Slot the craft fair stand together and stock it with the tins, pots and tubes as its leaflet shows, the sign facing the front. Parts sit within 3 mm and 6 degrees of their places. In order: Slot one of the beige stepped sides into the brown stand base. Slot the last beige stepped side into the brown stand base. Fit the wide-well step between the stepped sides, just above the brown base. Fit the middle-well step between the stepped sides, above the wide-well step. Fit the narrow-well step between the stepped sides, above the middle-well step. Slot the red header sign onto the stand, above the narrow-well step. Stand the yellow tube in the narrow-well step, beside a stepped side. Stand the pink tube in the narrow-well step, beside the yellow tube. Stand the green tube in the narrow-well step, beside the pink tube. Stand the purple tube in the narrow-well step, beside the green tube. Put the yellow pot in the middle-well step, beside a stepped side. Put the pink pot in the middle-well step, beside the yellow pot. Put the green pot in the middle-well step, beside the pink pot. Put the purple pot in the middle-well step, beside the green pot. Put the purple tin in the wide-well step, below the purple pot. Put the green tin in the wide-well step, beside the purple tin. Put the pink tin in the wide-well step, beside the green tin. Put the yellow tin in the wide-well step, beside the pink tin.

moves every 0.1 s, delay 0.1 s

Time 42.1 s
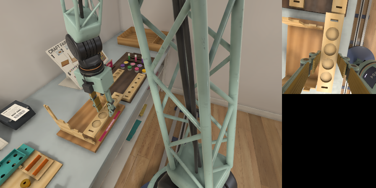C544 R456635358501600502593499462057e496449313 E462544

R498509496
hold
hold
hold
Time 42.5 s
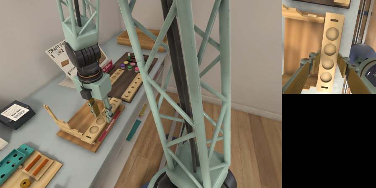C544 R454639355500600500593500462057e493451315 E462544

R498496497
R496493493
R495497490
R495505491
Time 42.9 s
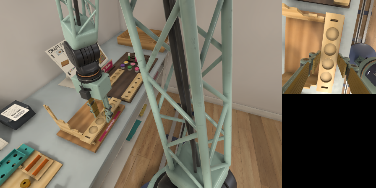C544 R453638354500600500593500462057e494450313 E462544

R497506494
R499502498
hold
hold
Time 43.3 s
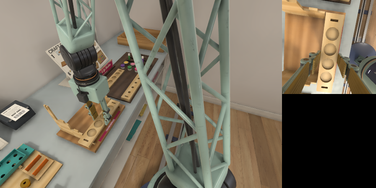C544 R452639351500600500593500463057e492451313 E462544

R499501497
R497502494
R496503491
R496503491
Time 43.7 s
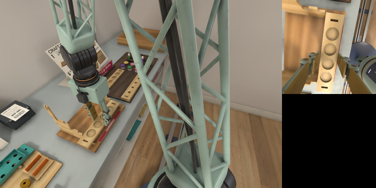C544 R451640350500600500593500462057e491451313 E462544

R497505494499500501500
R499506498499500501500
R500507500
R501508500
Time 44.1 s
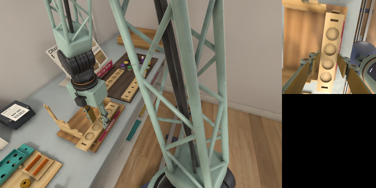C544 R450642348499600499593500462057e489451313 E462544

R501509500
R501510500
R500507500
R500504500502499499490
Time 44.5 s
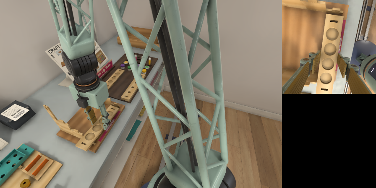C544 R450645348498600498592501462056e487453316 E462544

R500503499501499499490
R500503499501499500490
hold
hold
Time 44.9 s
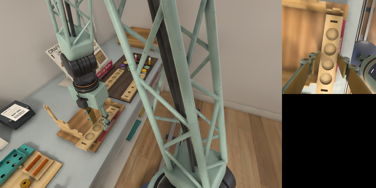C544 R450645348499600499593501462057e487453316 E462544

R500503500500500499500
hold
hold
R500504500501500500510
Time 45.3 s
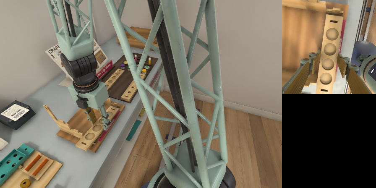C544 R450645348499600499593501462057e487453316 E462544

hold
hold
R500500500
R500498500
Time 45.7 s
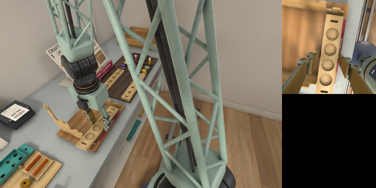C544 R450646348499600500593501462067e486453316 E462544

R500494500
R501487501
R503477508
R506470517
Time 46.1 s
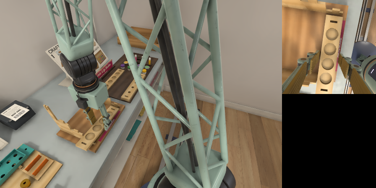C544 R450643348499600500593501462067e488452314 E462544

R509471531
R511477543
R512485551
R512489552500500498500
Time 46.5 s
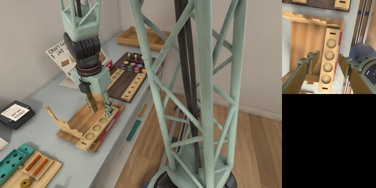C544 R453632359498600500593502462067e499448312 E462544

R509493554
R506495555
R504497556
R502499556
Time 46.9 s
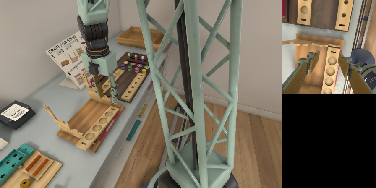C544 R457628381498600498593501462067e500451322 E462544

R500501556
R498503556
R496504556
R494506555
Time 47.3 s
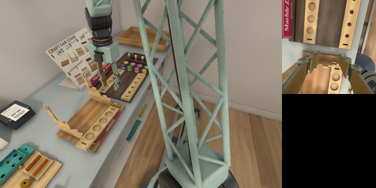C544 R457628404499600497593500462067e498457336 E462544

R493508554
R491510554
R490513554503500500500
R488516552
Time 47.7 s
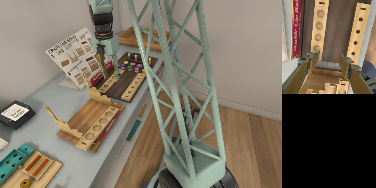C544 R454630426500600497593499462067e494466351 E462544

R488520546
R490523537
R494521523
R497516511
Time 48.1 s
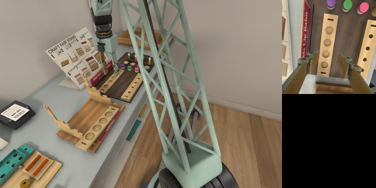C544 R450637445500600498593499462067e489477365 E462544

R499508504
hold
R500501500
hold
